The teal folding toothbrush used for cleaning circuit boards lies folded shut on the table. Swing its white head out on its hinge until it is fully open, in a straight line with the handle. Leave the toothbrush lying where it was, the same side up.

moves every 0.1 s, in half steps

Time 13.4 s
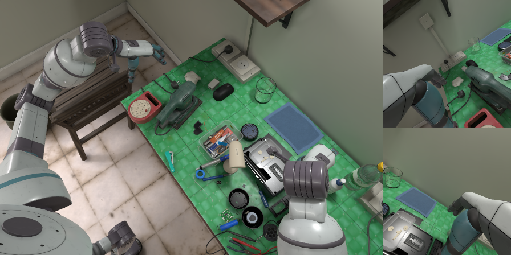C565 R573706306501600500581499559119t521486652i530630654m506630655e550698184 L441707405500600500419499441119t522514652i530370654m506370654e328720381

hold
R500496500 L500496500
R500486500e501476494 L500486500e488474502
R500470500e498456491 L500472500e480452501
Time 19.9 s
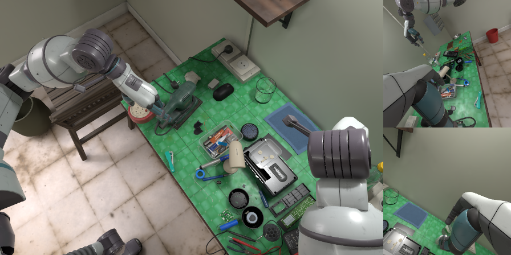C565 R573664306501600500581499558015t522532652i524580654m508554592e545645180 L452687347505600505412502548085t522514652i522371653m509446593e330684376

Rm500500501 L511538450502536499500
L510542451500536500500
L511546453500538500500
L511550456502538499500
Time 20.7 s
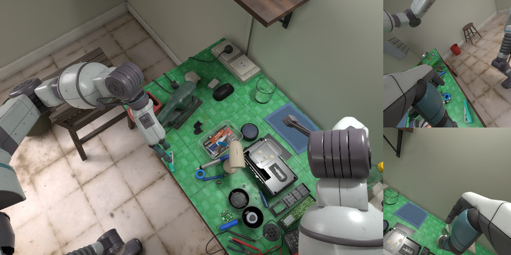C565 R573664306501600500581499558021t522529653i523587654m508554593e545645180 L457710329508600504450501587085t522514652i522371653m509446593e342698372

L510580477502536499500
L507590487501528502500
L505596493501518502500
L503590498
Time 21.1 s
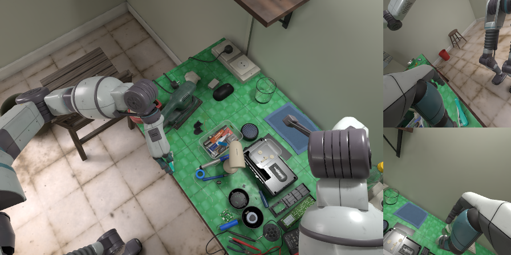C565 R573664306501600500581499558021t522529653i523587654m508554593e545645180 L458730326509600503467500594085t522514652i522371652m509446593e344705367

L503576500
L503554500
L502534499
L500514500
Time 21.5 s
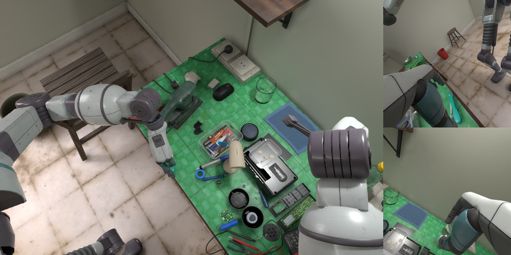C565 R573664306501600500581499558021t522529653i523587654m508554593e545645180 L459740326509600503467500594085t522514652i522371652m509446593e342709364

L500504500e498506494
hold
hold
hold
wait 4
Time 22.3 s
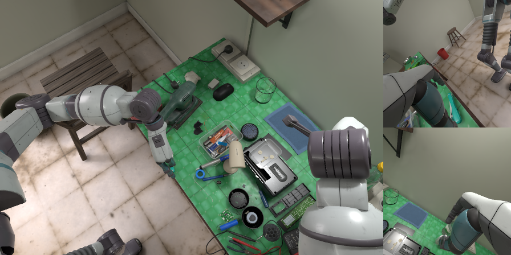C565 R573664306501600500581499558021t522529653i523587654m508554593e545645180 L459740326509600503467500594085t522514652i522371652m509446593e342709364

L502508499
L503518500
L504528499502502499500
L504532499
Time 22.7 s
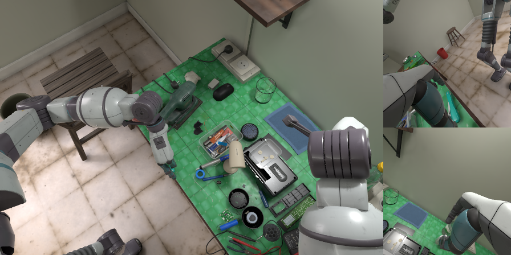C565 R573664306501600500581499558021t522529653i523587654m508554593e545645180 L459744326509600503467500595085t522514652i522371652m509446593e342710363

L504534499
L504530502
L503520500
L500512500
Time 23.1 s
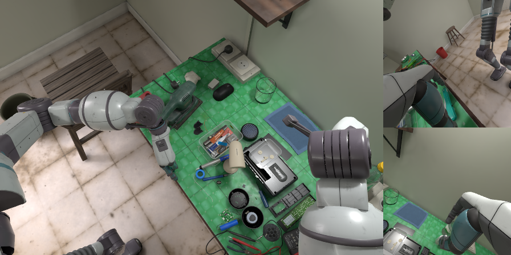C565 R573664306501600500581499558021t522529653i523587654m508554593e545645180 L460750326509599504468500595085t522514652i522370652m509446593e342712361

L500506500
hold
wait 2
L502502499t500499500i499508502
L500500497t500496501i500512502
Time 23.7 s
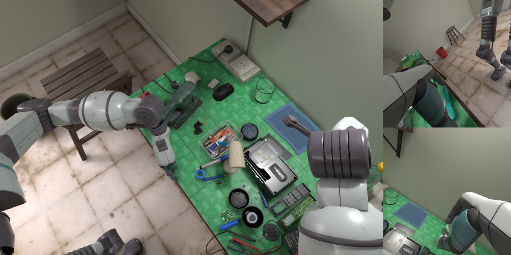C565 R573664306501600500581499558021t522529653i523587654m508554593e545645180 L460750326509599504468500595085t521514652i522371653m509446593e342712361

L500500497t500495501i500512502
L502500499t500492501i500510501
L501502502500500500500t500492501i500509501
Lt500493501i500509501
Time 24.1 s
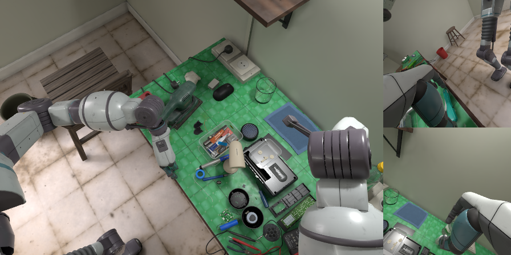C565 R573664306501600500581499558021t522529653i523587654m508554593e545645180 L460749325510599503468500595073t522507653i521380654m509446593e342712361

Lt500493501i500508501
Li500508501
L500504500i500508501
Lt500495500
hold
Lt500496500
Lt501495500i501506500
Lt501494500
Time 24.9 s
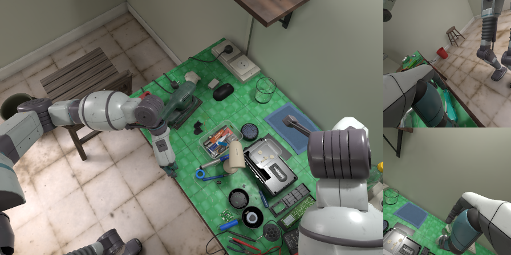C565 R573664306501600500581499558021t522529653i523587654m508554593e545645180 L460749325510599503468500595063t521500653i521387654m509446593e342712361

Li501506500
Lt500494500i500507500
Lt500493500i500508500
Lt500497501i500503501
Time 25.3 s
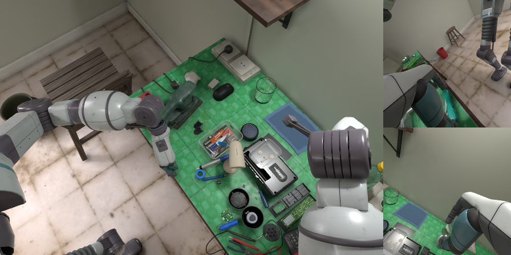C565 R573664306501600500581499558021t522529653i523587654m508554593e545645180 L460749326510599503468500595058t521497653i520390654m509446593e342712361

Lt500494501i501506501m500500499
Lt501489501i502511501m500500496
Lt501486500i502515500
Lm500500496
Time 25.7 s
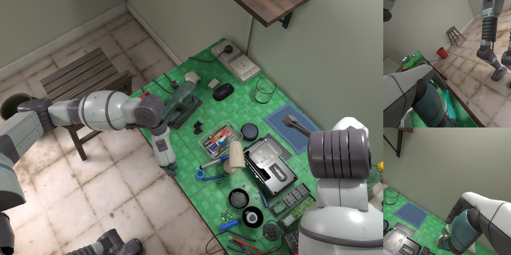C565 R573664306501600500581499558021t522529653i523587654m508554593e545645180 L460749326510599503467500595057t521496653i521390654m509446590e342712361

R500500503 Lm500500496
R494502512499502506500 L498500501m500500496
R487506523497506510500 L498490501
R479510537495512517500 L500476500m500500496
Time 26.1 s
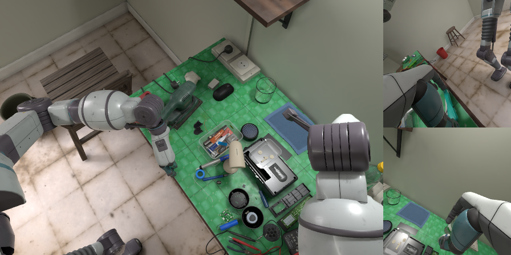C565 R571664309496600499583504556021t522529653i523587654m508554593e546645183 L460747326510599503468500595057t521496653i521391654m509446585e342712361

R472514548493518523500 L500460500
R467514552491520527500 L497438500m500500496
R469514551492520529500 L496418501499502498500
R472512548492520529500 L497404500500510497500m500499497
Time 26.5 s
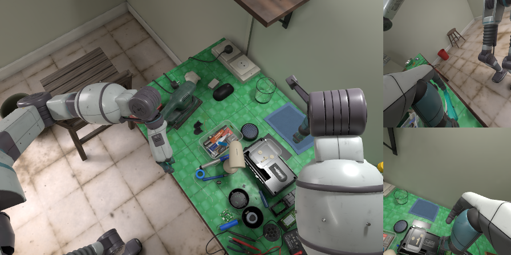C565 R563667319475597496587524543021t522529653i523587654m508554593e545644199 L460733326511599503469500595057t521496653i521391654m509446581e344709365

R473514547492520529500 L501400502501520494500
R475514546492520529500 L509402508499528493500
R474516544492520529500 L516408513499532493500
R474516541492520529500e489494560 L525414518501534492500
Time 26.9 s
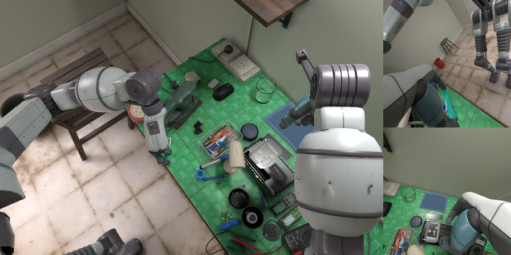C565 R556670329454589496585545528021t522529653i523587654m508554593e543645213 L462713327517599501489501599057t521496653i521391654m509445580e353703371

R473516540491520527500e490482552 L532424523500536490500
R474514538491520527500e489476544 L541434526500536490500
R473516537492520529500e488480543 L548444531501536492500e577466520
R473518537492520529500e487494541 L554454536501534492500e569442532
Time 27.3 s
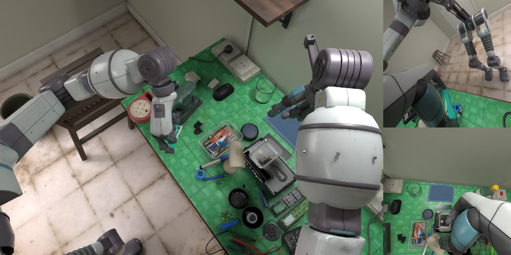C565 R550673337436577499576564512021t522529653i523587654m508554593e540641223 L471699333524597496516500599057t521496653i521391654m509445579e369697375

R472522535492520529500e487500538 L560464539501534492500e560428537
R469522535492520529500e487500536 L565474543503534490500e559426532
R468520533492520529500e488506533 L569478548501534489500e558422525
R465526530492520529500 L571488548501534489500e559422522
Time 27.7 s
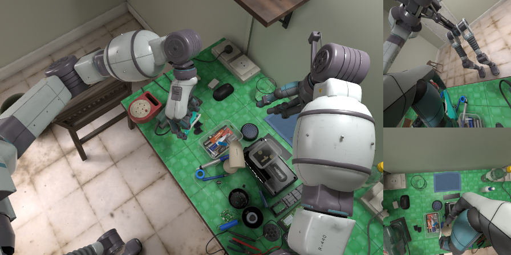C565 R542677345421561505561579497021t522529653i523587654m508554593e537641232 L485694343529595489540498591057t521496653i521391654m509445579e382682382

R464528529492520529500 L576494550503532490500e565430514
R460532527492520529500 L570500546503528490500e560438508
R458534524492522529500 L560500539502522493500e554454500
R453536522492520529500 L542498528501516494500e540468499
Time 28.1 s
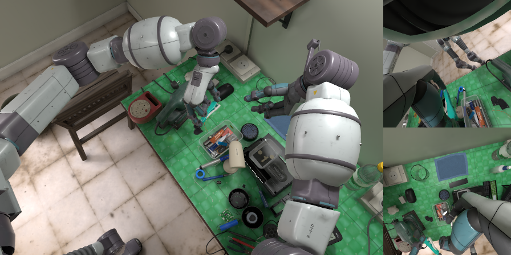C565 R533683351412544516542590484021t522529653i523587654m508554593e534649237 L500693352531594483557496582057t521496653i521391654m509445579e395668384

R450540517492518529500 L527500514502508496500e523478500
R447542514495514522500 L511502507e508488501
R450536512497510512500
R462530507498506507500 L497502500502500499500
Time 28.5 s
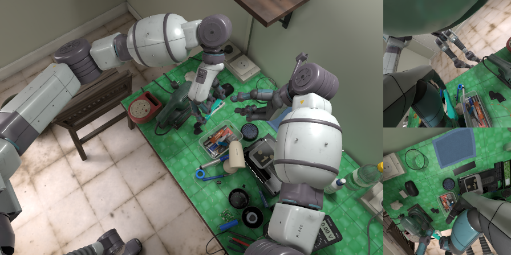C565 R522691354408532523527594478021t522529653i523587654m508554593e532658237 L502693353532593483559494580057t521496653i521391654m509445579e398665383

R477518503
R491508502 L500500500
R497504500
hold
R500500500
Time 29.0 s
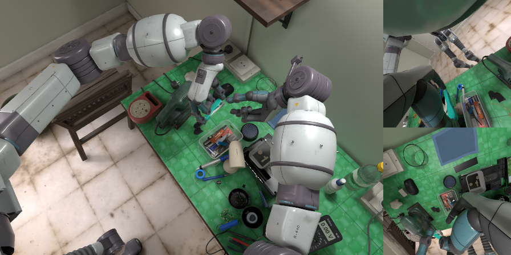C565 R520693354408531523526594477021t522529653i523587654m508554593e532661237 L502693353532593483559494580057t521496653i521391654m509445579e398666384

R498500501t500501500
R491504505t500505500i500496500
R482506509500498500500
R473510511
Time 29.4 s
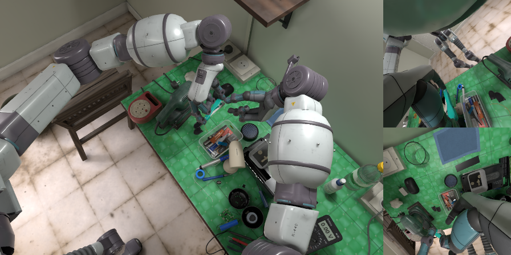C565 R517694355408531523526594478015t522533653i523584654m508554593e532661238 L502693353532593483559494580057t521496653i521391654m509445579e398666384

R469510512500498497500t499503500i500496500
R476510509t499503500
R484504505i500496500 L500498500
Rt500503500i500496500
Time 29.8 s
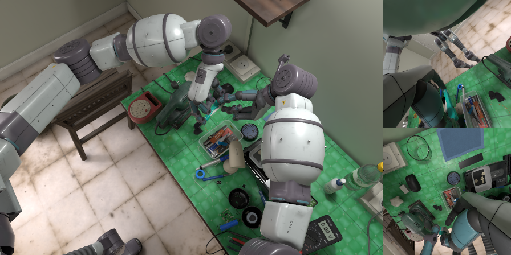C565 R513695357408533522528593478011t521536653i523580655m508554593e531663239 L502693353532593483559494580057t521496653i521391654m509445579e398666384

Rt500503500i500496500
Rt500504500i500496500
Ri500496500
Rt500504500i500496500
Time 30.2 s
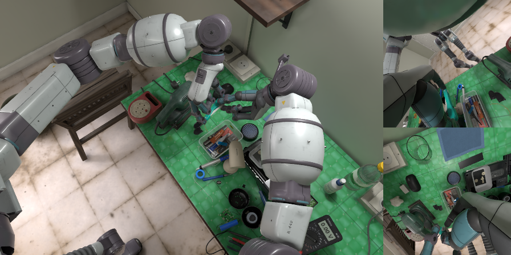C565 R513695357408532522528594478004t521540653i524575655m508554593e531663238 L502693353532593483559494580057t521496653i521391654m509445579e398665384

Rt500504500i500496500
Ri500496500
Rt500504500i501496500
Rt500504500i501495500
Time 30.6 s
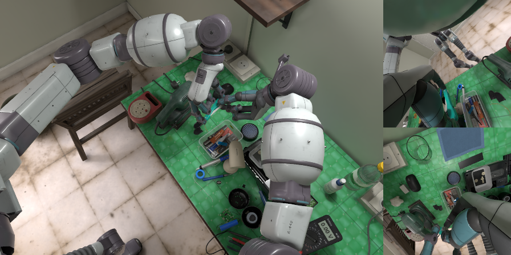C565 R513695357408532522528594478000t521544653i524571655m508554593e531663238 L502693353532593483559494580057t521496653i521391654m509445579e398665383

Rt500501499i500498499
Rt501507497i501492497m500500497 Lt501484500i501516500
R502500496500506500500t501514495i502486494m500499496 L498500501498494501500t502478500i502521500
R503498490503514500500t502519494i503482493 L497502502497486502500i502522500m500499499
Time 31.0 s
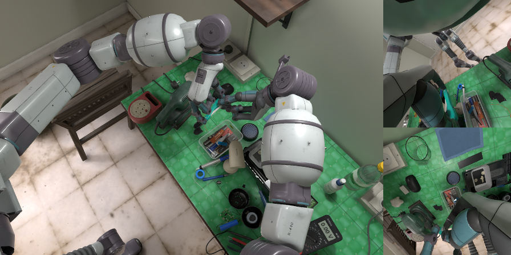C565 R513695357409532525527594477000t521545652i525569654m508554590e531663238 L502693353532593484557495582057t521496653i521391654m509445579e398666384

R508496481506522498500m500500496 L493502503494478502500t502477499i502523499
R510496474507530497500m500500496 L490502503491470502500
R509496473509536495500m500500496 L488502504490466503500
R508496471509536495500m500500496 L488504504491464505500
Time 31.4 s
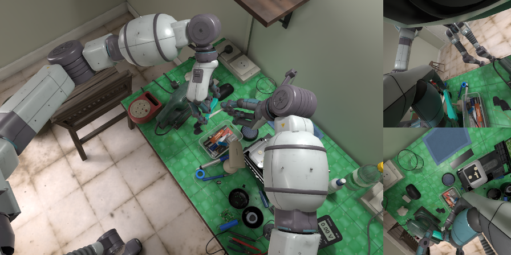C565 R515695353418533546525594477000t521545653i524569654m509554586e536667223 L500694354533593485538501592057t520495653i521392654m509444579e391668385

R506496469507536497500m500500496 L488502504491464505500e453504509
R505496471509536498500 L488502504490464503500e451504509
R502498470509536498500m500500496 L487502503490466503500e449506507
R499498470509534495500 L487504503490466503500
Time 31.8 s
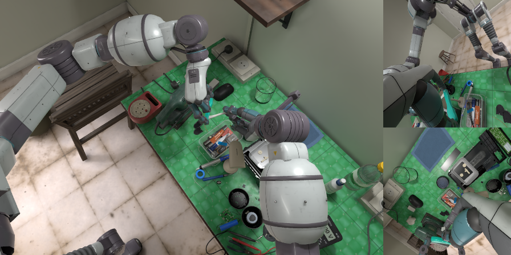C565 R516694348433531568521595477000t521545653i524569654m509554581e538671207 L498694354534593488514508599057t520495653i521391654m509444579e382669386

R499498473509532495500 L488502502491466502500t504477500
R497500474507530497500m500501498 L488502502491470502500
R499500480504524499500 L491502502494476502500
R500500487503514500500 L496502501496484501500
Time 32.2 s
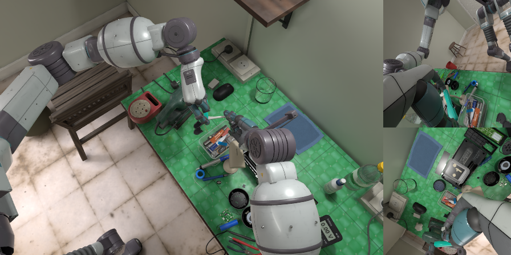C565 R516693344448529581519596478000t521545653i524570654m509555579e539673196 L496695354534593490494512599057t521495653i521391654m509444579e373671387

R502498493503506500500
hold
R502500499
hold
Lt501483500i501517500
Rt503515495i503486495m500501500 Lt500494500i500506500
Rt502513495i502487495 Lt500501500i500499500
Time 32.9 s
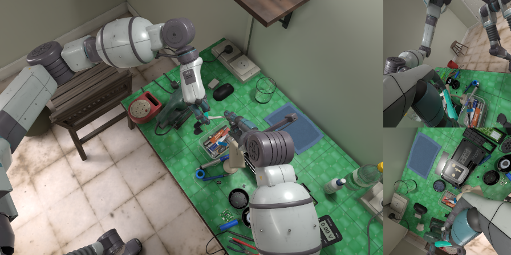C565 R516693344449528582518596479000t521545653i525570654m509555579e539674194 L496695354535593490493513599057t521495653i521391654m509444579e372671387

Rt502513496
Rt502512496i502488496 Lt501501500
Lt500501500i501500500
Rt502512496i502489496 L500500500t500503500i500496500m500501505
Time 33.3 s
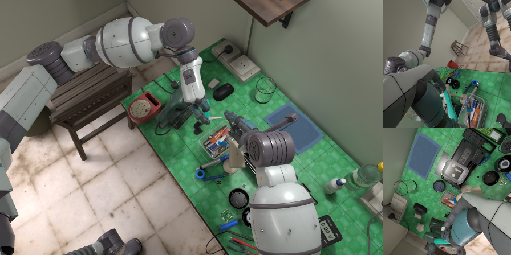C565 R516693344449528582518596479000t521545652i525570654m509556579e539674194 L496695355535593490493513599059t522497653i521390654m509444579e372671387

Ri501489496 Lt500506500i500493500m500500507
Rt502511496 Lt500504500m500500507
Rt502511497 Lm500500507
L500498500m500501506
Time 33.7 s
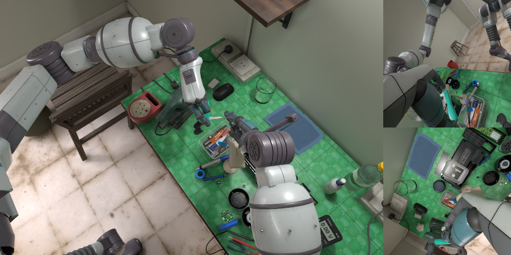C565 R516693344449528582518596479000t521545652i524569654m509556579e539674194 L496695355535593490493513599067t521502653i521383654m509444587e372671387

L497492500m500501506
L496484501
L494478502
L494478502
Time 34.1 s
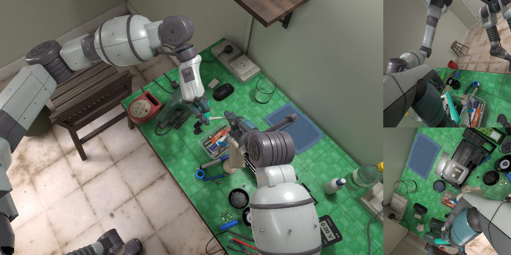C565 R516693344449528582518596479000t521545653i524569654m509556579e539674194 L495692355535593490493513599067t521502653i521383654m509445592e371670387

L497484502
hold
hold
hold
Li501499500m500500501
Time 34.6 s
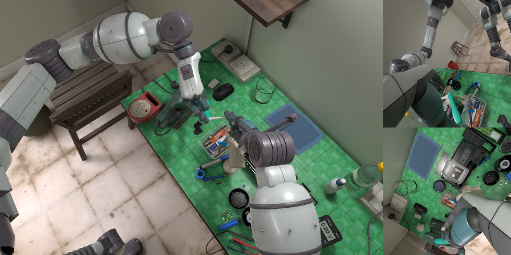C565 R516693344449528582518596479000t521545653i524569654m509556579e539674194 L495690355535593490493513599067t521502653i521383654m509445592e371669387

Lt500503500i503496500m499499514
Lt500507500i506492500m498486539
Lt500510499i507490500m497450557
Lt500509499i506494500m498434547
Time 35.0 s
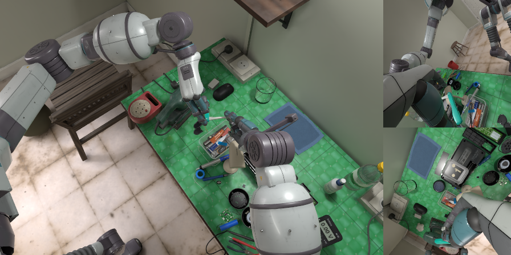C565 R516693344449528582518596479000t521545653i525569654m509556579e539674194 L495690355535593490493513599084t521508653i526375654m507432632e371669387

Li503495499m499445522
Rt503511497i502490497 Lm500471503
Lm500484500
Lm500491500
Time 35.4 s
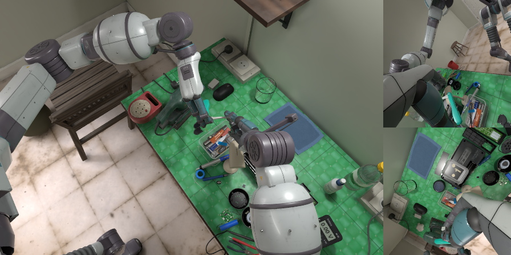C565 R516693344449528582518596479000t522545653i525570655m509556579e539674194 L495690355535593490493513599119t521514652i529370653m505375654e371669387

L500500500500502500500t500493501i500506501m500507500
L500502500502506499500t500489501i500510501
L500502500504514499500t500487501i500512501m500511500
L500502500504524499500t500488500i501511500m500508500e526492500
